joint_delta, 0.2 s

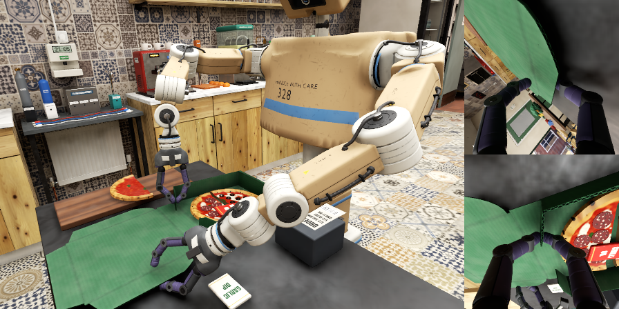R joints 97 10 -115 72 -59 13 -4, 483 -116 61, 9 15 -98, -93 36 -3, 0, tips 0 -7 145, 0 6 146. L joints 72 21 -104 55 -9 6 52, 627 102 30, 57 -58 -58, 0 71 -71, 31, tips 0 24 146, 0 -24 146. Torso joints 547. Base. Camera 784 592 465, -55 -76 -35, -80 60 -4

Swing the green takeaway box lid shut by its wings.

R501502501503501499501500t500522487i500467478 L501500501501499500501492t500496500i500504500 B500500500
